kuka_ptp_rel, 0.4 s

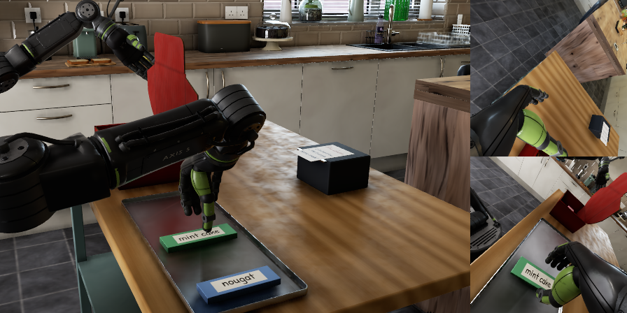R joints 81 50 -67 60 114 -93 -78, 535 -325 51, 0 1 -100, 1 100 1, 51, tips 15 14 124, 21 80 125, 4 79 126, -12 80 122, -28 81 109. L joints 79 45 -37 60 82 -78 84, 666 323 225, 32 -89 -32, -63 -45 63, 96, tips 15 12 123, 21 -106 124, 4 -106 125, -13 -107 122, -28 -104 102. Torso joints 349. Base. Camera 247 -1030 403, 43 85 -31, 90 -45 1

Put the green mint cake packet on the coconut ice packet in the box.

R: PTP_REL {A1 -1.72, A2 -0.23, A3 0.10, A4 -0.18, A5 -0.40, A6 1.32, A7 -1.01}
R: GRIP(50.4)
